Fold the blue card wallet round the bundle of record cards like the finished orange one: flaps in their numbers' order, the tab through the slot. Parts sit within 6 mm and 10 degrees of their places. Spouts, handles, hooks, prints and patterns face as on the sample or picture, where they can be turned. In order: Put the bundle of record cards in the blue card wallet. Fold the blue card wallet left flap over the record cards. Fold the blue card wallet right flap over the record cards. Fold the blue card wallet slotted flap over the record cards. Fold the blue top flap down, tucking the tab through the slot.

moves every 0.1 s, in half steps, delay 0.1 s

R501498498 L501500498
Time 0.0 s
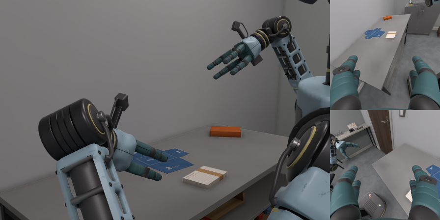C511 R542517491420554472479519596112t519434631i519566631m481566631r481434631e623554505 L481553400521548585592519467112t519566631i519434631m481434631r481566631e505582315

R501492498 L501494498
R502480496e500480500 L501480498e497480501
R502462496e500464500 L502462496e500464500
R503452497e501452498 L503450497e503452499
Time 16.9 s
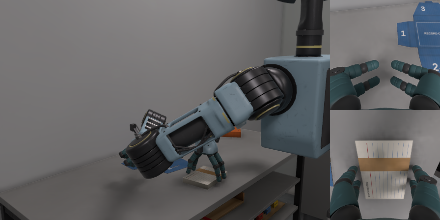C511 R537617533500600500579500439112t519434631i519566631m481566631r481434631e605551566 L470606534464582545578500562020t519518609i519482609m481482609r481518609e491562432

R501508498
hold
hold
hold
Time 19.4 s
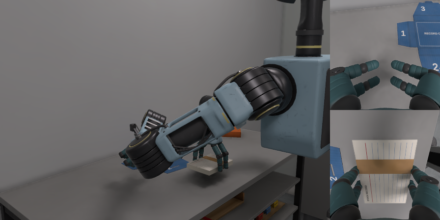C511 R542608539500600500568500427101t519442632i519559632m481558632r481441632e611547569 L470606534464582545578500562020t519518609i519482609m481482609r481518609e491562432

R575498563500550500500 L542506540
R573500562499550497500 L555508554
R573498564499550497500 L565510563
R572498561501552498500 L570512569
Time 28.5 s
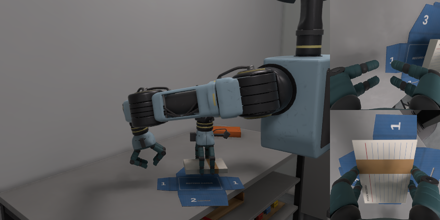C511 R534607529501600500503500400101t519442632i519559632m481558632r481441632e602551564 L486608527526597500596474503020t519518609i519482609m481481610r481518610e489539454

hold
hold
hold
R502498501
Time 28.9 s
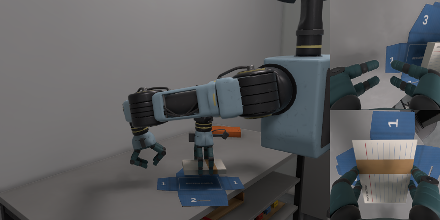C511 R534607528500600500503500400101t519442632i519559632m481558632r481441632e601551564 L486608527526597500596474503020t519518609i519482609m481481610r481518610e489539453

L503500499
hold
hold
L503498499
hold
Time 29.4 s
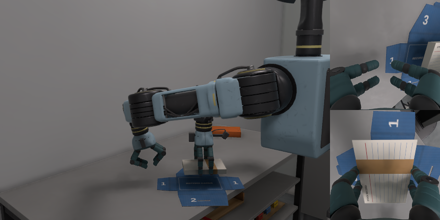C511 R534607528500600500503500400101t519442632i519559632m481558632r481441632e601551564 L486608527526597500596474503020t519518609i519482609m481481610r481518610e489539454

hold
R487510486
R472522473
R475530472
R486530483
R497520492
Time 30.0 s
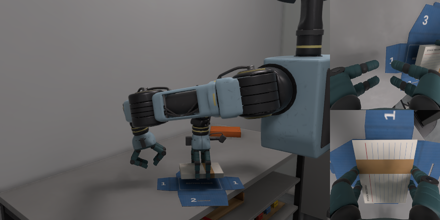C511 R530611525501600500503500400101t519442632i519559632m481558632r481441632e597553561 L486608527526597500596474503020t519518609i519482609m481481610r481518610e489539454

hold
R503500499
hold
hold
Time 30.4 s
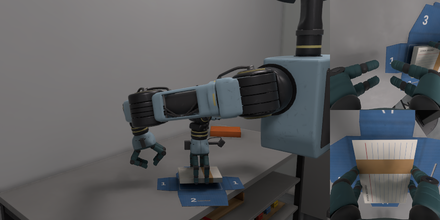C511 R529613524500600500503500400101t519442632i519559632m481558632r481441632e597554560 L486608527526597500596474503020t519518609i519482609m481481610r481518610e489539454

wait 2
R502508496500504500500 Lt500508501i500492501m500492501r500508501
R502516494t500515503i500479503r500521503
R502522494500504500500 Lt500507501
R502520496 Li500496501
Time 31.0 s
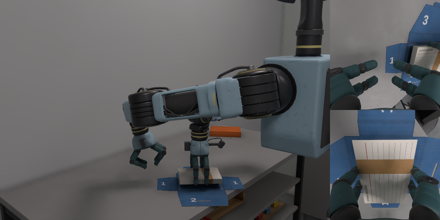C511 R529615524500600500502500400101t519442632i519559632m481558632r481441632e597554559 L486608527526597500596474503030t519524610i519477610m481477610r481523610e489539454

R503518497
R503516499
R503510499
hold
